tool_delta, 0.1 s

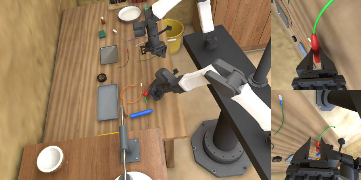R 6 974 896, 4 94 -35, 70 -28 -66, 32. L -59 1051 746, -69 67 29, 56 74 -37, 21. Camera 1088, -12 81 57, 99 14 0

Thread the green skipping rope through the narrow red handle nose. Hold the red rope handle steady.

R517494484500500500500 L501499504484500503490
